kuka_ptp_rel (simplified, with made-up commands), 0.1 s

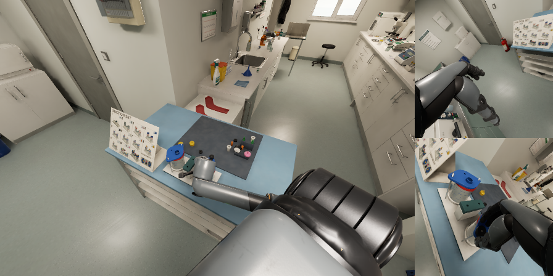R joints -10 33 -29 116 -11 -76 71, 457 -270 174, 0 0 -100, 85 -53 0, 38, tips 17 19 123, 26 74 125, 6 74 125, -13 40 67. L joints -24 71 65 127 90 -97 16, 371 482 600, 0 0 -100, -100 0 0, 96, tips 17 13 122, 29 -106 123, 6 -107 125, -18 -107 121. Torso joints 928. Base. Head -38 45. Camera 114 -50 825, 56 -44 -71, -62 -79 0

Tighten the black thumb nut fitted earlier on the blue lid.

R: PTP_REL {A1 -0.56, A2 3.03, A3 1.82, A4 1.85, A5 4.26, A6 2.69, A7 -4.46}
R: GRIP(38.2)
L: PTP_REL {A1 0.01, A2 0.05, A3 -0.01, A4 0.02, A5 0.01, A6 0.00, A7 0.06}
